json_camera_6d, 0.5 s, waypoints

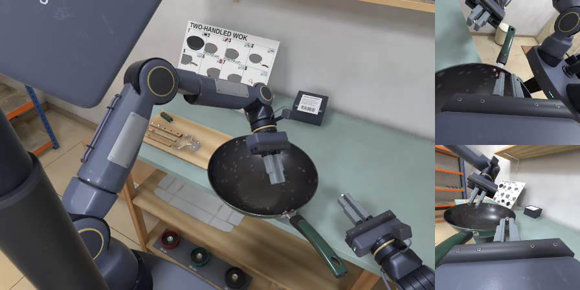R 307 134 731, -35 -62 70, 91 -40 10, 7. L 154 87 785, 21 95 -22, -83 6 -56, 13. Base. Camera 746, 0 -74 -67
{"right": {"position": [0.307, 0.134, 0.731], "rotation": [-0.221, -0.674, -0.705, 0.910, -0.403, 0.100], "gripper": 0.007}, "left": {"position": [0.154, 0.087, 0.785], "rotation": [0.521, -0.301, -0.799, -0.826, 0.056, -0.560], "gripper": 0.013}, "base": [0.000, 0.000, 0.000]}

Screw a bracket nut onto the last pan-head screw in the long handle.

{"right": {"position": [0.298, 0.163, 0.759], "rotation": [0.029, -0.693, -0.721, 0.933, -0.240, 0.268], "gripper": 0.004}, "left": {"position": [0.168, 0.151, 0.823], "rotation": [0.525, -0.307, -0.794, -0.822, 0.057, -0.566], "gripper": 0.013}, "base": [0.000, 0.000, 0.000]}
